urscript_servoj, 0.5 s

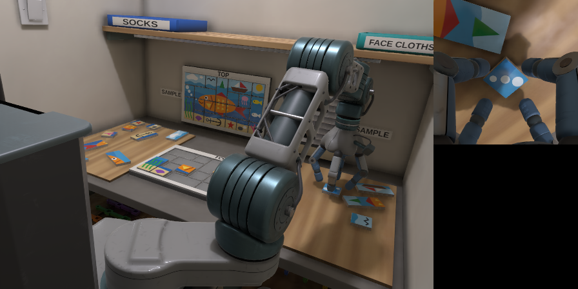R joints 58 -49 38 75 0 67 -98, 607 -218 46, 0 0 -100, 2 100 0, 60, tips 0 -40 157, 39 0 158, 0 40 158, -39 0 157. Torso joints 538. Base. Camera -268 -282 455, 83 42 -37, 47 -88 6
servoj([1.0149, -0.8476, 0.6580, 1.3107, -0.0042, 1.1771, -1.7123])
rq_move(160)
set_thumb([0.000, -0.040, 0.157])
set_index([0.039, 0.000, 0.158])
set_middle([0.000, 0.040, 0.158])
set_ring([-0.039, 0.000, 0.157])
set_torso([0.538])
set_base([0.000, 0.000, 0.0000])

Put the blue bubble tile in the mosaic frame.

servoj([1.0190, -0.8550, 0.6763, 1.3295, -0.0016, 1.1385, -1.7097])
rq_move(161)
set_thumb([0.000, -0.038, 0.157])
set_index([0.037, 0.000, 0.158])
set_middle([0.000, 0.037, 0.158])
set_ring([-0.037, 0.000, 0.157])
set_base([0.000, 0.000, 0.0004])
